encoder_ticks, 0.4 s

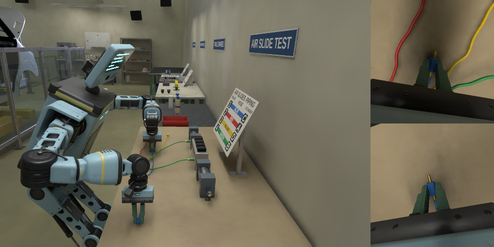R joints 90 86 -73 115 -107 87 -59, 397 -504 14, 1 -20 -98, -100 2 -2, 14. L joints 112 33 -96 119 -98 96 1, 403 151 14, -2 21 -98, 100 9 0, 14. Torso joints 401. Base. Camera 507 -1296 634, 6 95 -30, 100 -6 3
3067,3028,1222,3354,836,3033,1378,14,3325,2427,952,3401,936,3143,2061,14,401,0,0,2048

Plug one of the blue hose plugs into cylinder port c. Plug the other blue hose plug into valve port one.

3104,3082,1259,3412,887,3092,1371,0,3377,2437,987,3461,1014,3179,2105,0,403,0,0,2048
